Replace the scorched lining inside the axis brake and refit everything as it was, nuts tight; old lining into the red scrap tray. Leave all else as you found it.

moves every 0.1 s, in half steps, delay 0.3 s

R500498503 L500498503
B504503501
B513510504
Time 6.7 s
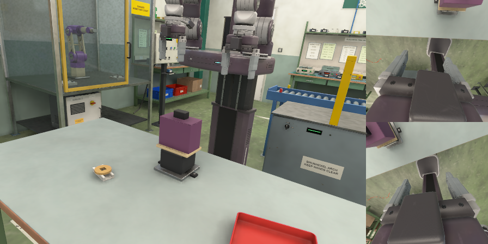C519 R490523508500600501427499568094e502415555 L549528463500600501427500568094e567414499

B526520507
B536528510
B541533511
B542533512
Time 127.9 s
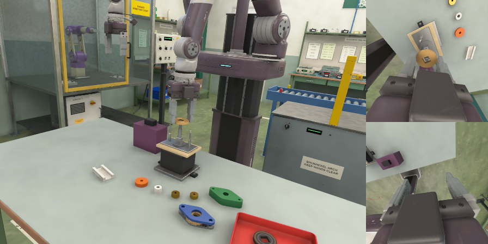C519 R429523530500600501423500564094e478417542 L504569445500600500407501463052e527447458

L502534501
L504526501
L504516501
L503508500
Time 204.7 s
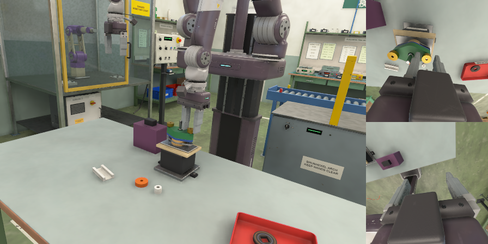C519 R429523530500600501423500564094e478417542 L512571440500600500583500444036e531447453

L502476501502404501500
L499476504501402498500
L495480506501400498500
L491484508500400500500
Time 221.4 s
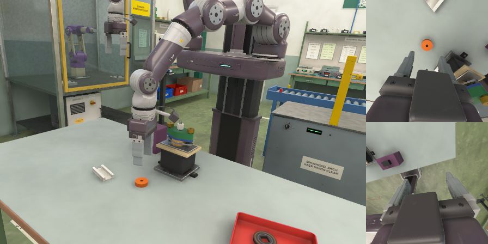C519 R429523530500600501423500564094e478417542 L476595419501600501522499598063e516488446

L502512501
L503502502499500502500
hold
hold
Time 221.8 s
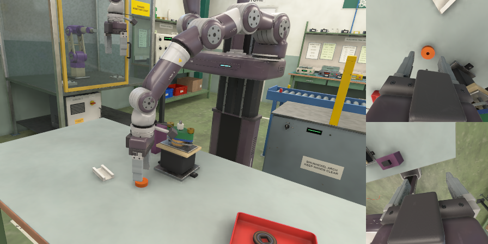C519 R429523530500600501423500564094e478417542 L476603418500600500517500599063e517496446

L503498500
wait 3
L502506501
L502516501
L502526501
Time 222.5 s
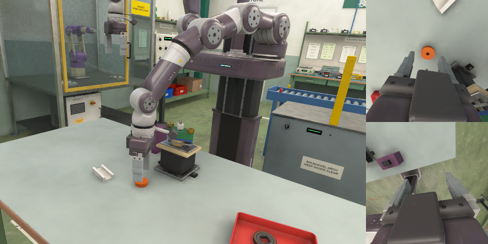C519 R429523530500600501423500564094e478417542 L476603419500600500517500599063e517496446

L500528500
L502524501
L502518501
L502508501
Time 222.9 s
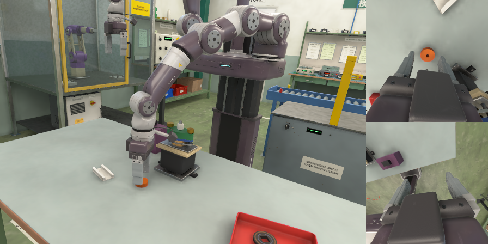C519 R429523530500600501423500564094e478417542 L476607419500600500517500599063e517502447

hold
hold
L503498500500500500465
hold
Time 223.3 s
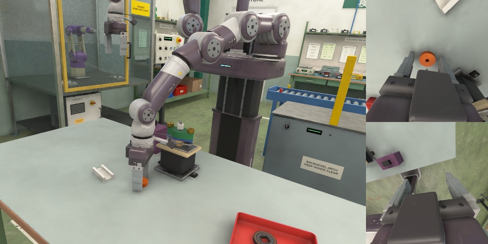C519 R429523530500600501423500564094e478417542 L475611419500600500517500599063e518505447

hold
hold
hold
hold
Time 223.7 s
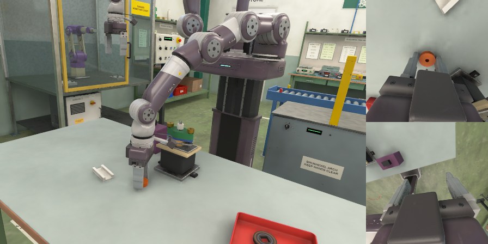C519 R429523530500600501423500564094e478417542 L475611419500600500517500599039e518506447

L502488501
L502474501
L503450500500496500500
L503428500500492500500
L503410502500488500500
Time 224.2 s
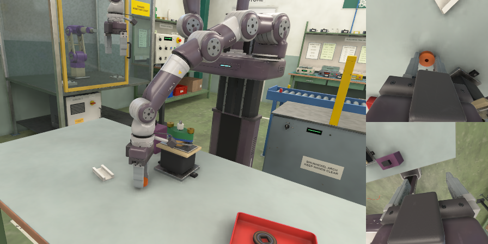C519 R429523530500600501423500564094e478417542 L475608419500600500517500599039e517503447

L506404505501484498500
L511400509501482498500
L520402516501482498500
L530408526501484498500
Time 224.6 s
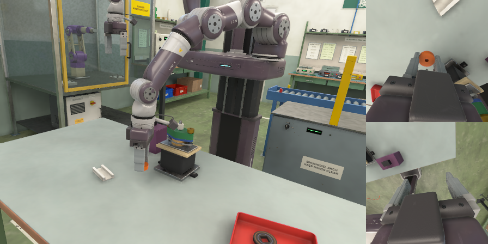C519 R429523530500600501423500564094e478417542 L476591419499600499508501600039e516483446

L540414536503482500500
L548424545503482500500
L556436552501482498500
L563454559501482498500
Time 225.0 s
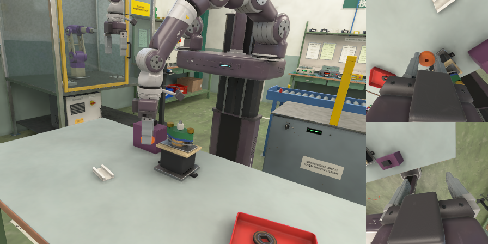C519 R429523530501600501423500564094e478417542 L481571424499600499495501600039e521461450

L569472564501482498500
L566488562501484498500
L559500554501488498500
L543504539501492498500
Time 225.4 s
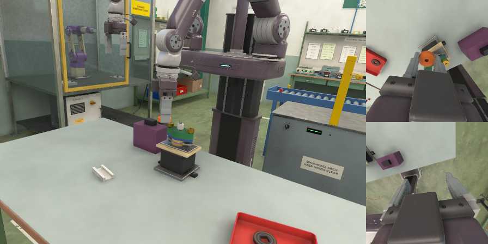C519 R429523530501600501423500564094e478417542 L494561437499600499481501598039e528445457

L527504524501494498500
L514502511
hold
hold
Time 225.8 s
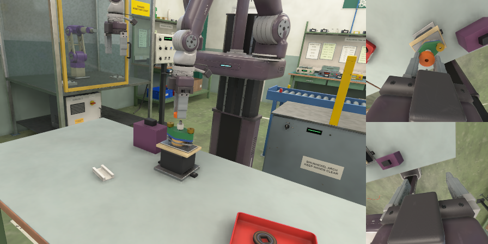C519 R429523530500600501423500564094e478417542 L503562445500600500474500597039e530442461

L502504501
L502510501
L502514501
L502514501
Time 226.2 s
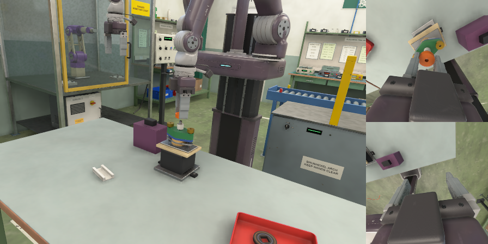C519 R429523530500600501423500564094e478417542 L504562446500600500474500597039e530442461

L503512502
L504510501
hold
hold
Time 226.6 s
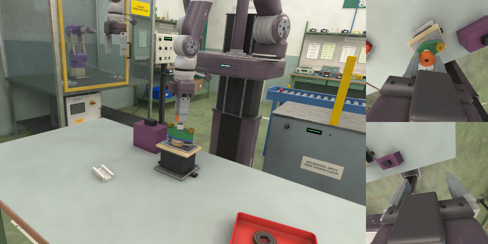C519 R429523530500600501423500564094e478417542 L503565446500600500474500597039e529444460

hold
hold
hold
L504500501
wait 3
L504506501
L504512501
L504516501
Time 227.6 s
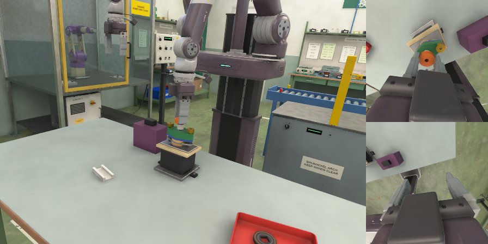C519 R429523530500600501423500564094e478417542 L503566446500600500474500597039e528445460

L504522501
L504528501
L504534501
L504534501
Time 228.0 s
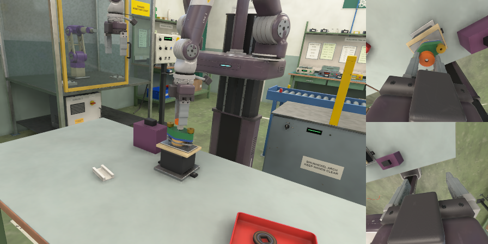C519 R429522530500600501423500564094e478417542 L503567446500600499474501597039e528446459

hold
hold
L504524501
L504514501
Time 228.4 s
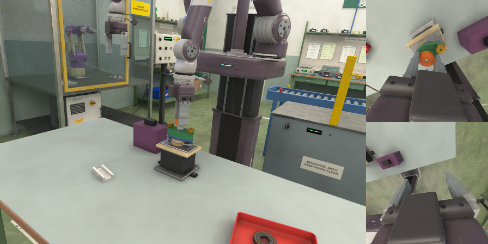C519 R430523530500600501423500564094e478417542 L503568446500600499474501597039e527447459

L504504501
L504496501
L504494501
hold
hold
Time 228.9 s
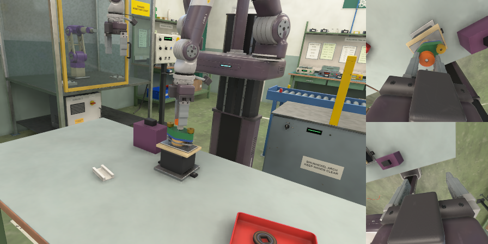C519 R429523530500600501423500564094e478417542 L503568446500600500474500597039e528446460

hold
L504494501500500500518
hold
hold
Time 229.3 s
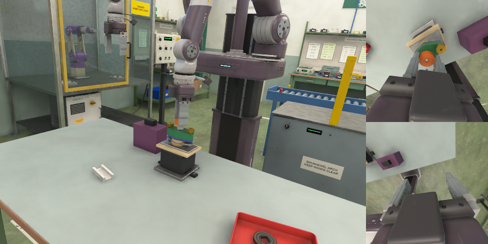C519 R429523530500600501423500564094e478417542 L503568446500600500474500597039e528446460

hold
L503498500
L503490500
L499478504502498501500
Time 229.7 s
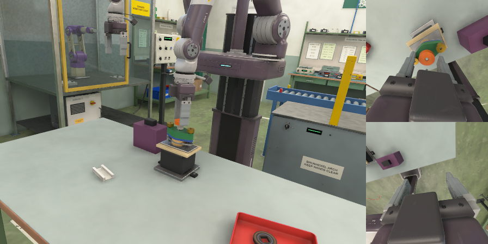C519 R429522530500600501423500564094e478417542 L504567446500600500474500597057e528446460

L487474523502490501500
L473478545500482500511
L458486564500476500500
L448494576500470500500
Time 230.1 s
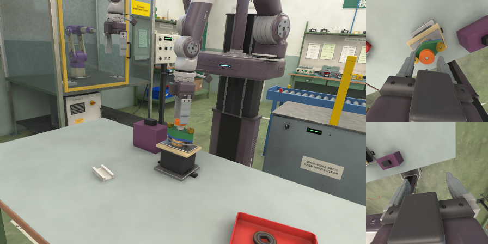C519 R429523530500600501423500564094e478417542 L503564447500600500472500596057e529443462

L445502579502468501500
L445508579502468501500
L448514579502468501500
L448520579502466501500
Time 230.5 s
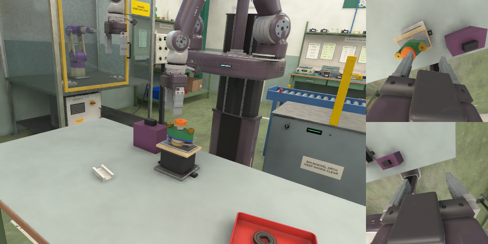C519 R429523530500600501423500564094e478417542 L493562461500600499454501589068e524443473

L453526573502466501500
L457530565503468502500
L465536551503470502500
L476540537502476501500
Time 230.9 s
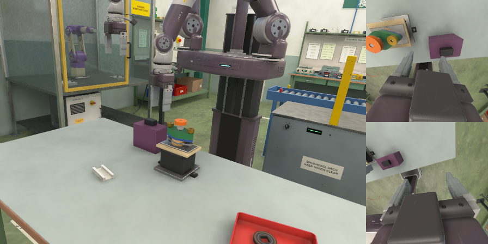C519 R429523530500600501423500564094e478417542 L481566478501600499434501575068e516450483

L487536523502482501500
L495526509500490503500
L500512503500496503500
hold
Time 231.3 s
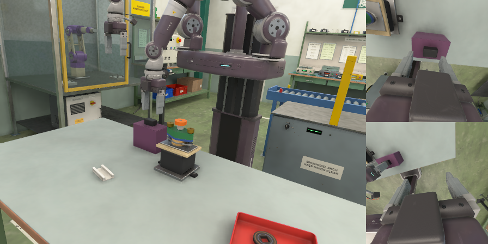C519 R429523530500600501423500564094e478417542 L474574488501600500420501560068e511458488

hold
hold
hold
hold
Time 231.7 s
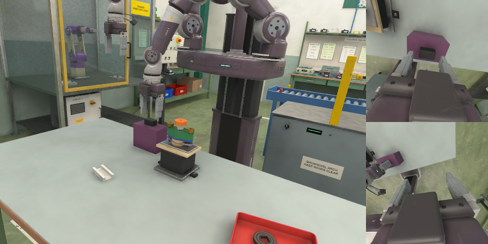C519 R429523530500600501423500564094e478417542 L474576488500600500418500557068e511459489

hold
L503508500
L503518500
L502528501500498500500
L502534501
L503530500
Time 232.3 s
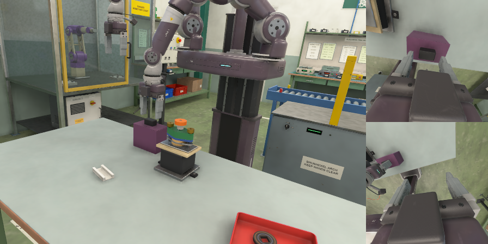C519 R429523530500600501423500564094e478417542 L474578488500600500418500557068e510461489

L503520500
L503510500
hold
hold
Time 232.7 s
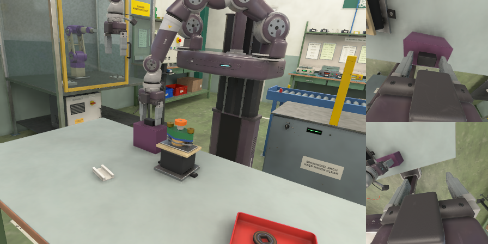C519 R429523530500600501423500564094e478417542 L474585488500600500418500557068e509467489

L504498501500500500467
hold
hold
hold
hold
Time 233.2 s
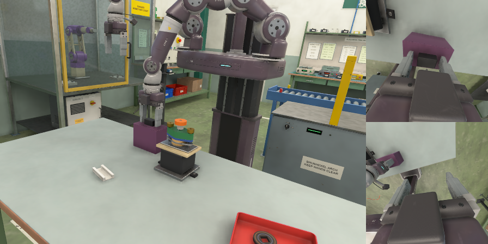C519 R429523530500600501423500564094e478417542 L474585488500600500418500557050e509467489

hold
L503488500
L503472500
L500448500
L503424500
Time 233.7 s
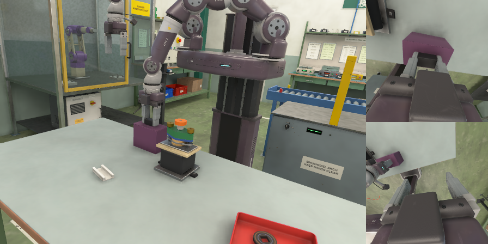C519 R429523530500600501423500564094e478417542 L474585488500600500418500557045e509467489

L507408495
L510402490
L514400483
L519400476
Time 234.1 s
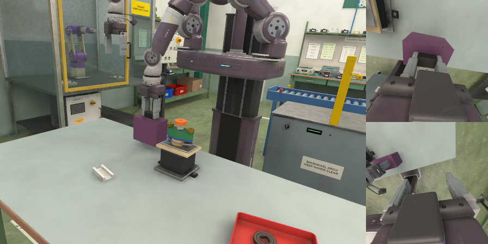C519 R429523530501600501423500564094e478417542 L474572488500600500418500557045e513454488

L525404471
L528410464
L537424450
L547438437
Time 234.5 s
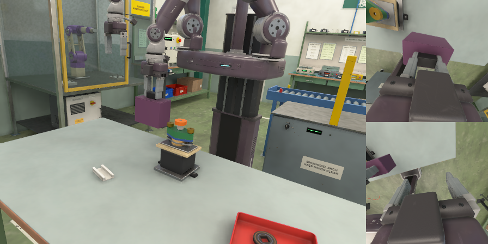C519 R429523530501600501423500564094e478417542 L477551484500600500418500557045e523438486

L554462428498498499500
L560482420
L561494419
L561498419
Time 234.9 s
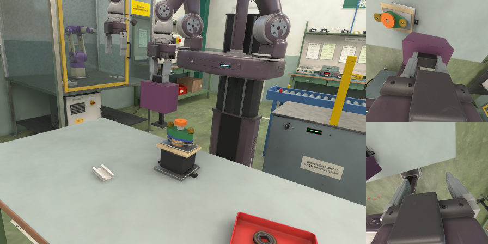C519 R429523530501600501423500564094e478417542 L485537472499600500417499557045e534428480

L558498423
L552498434
L540498452
L525498471
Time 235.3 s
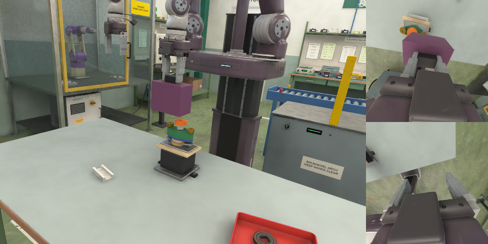C519 R429523530501600501423500564094e478417542 L497536455500600500417499556045e540426471

L511498486
hold
hold
hold
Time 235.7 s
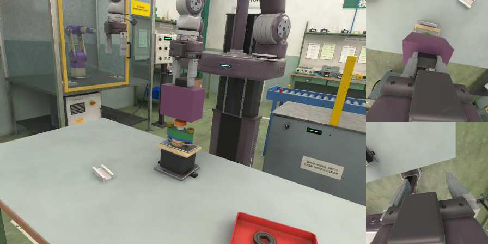C519 R429523530500600501423500564094e478417542 L504536446500600500417500556045e543425468

L503508500
L503522500
L503536500
L502542501
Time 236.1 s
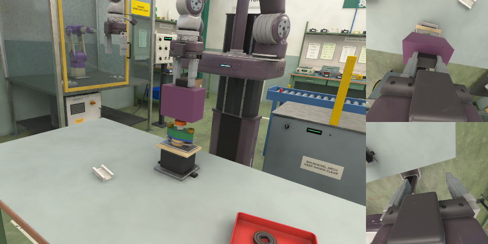C519 R429523530500600501423500564094e478417542 L504536446500600500417500556045e542426468

L503548502
L503548502
L504548501
L503546500
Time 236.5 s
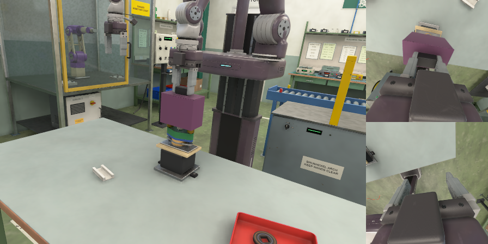C519 R429523530500600501423500564094e478417542 L503545446500600500417500556045e538431465

L503538500
L503530500
L502522501
L503516502
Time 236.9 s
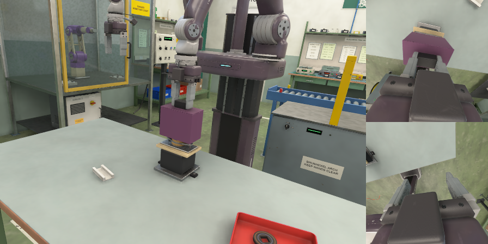C519 R429523530500600501423500564094e478417542 L504556446500600500417500556045e533438462

hold
L504500501
hold
hold
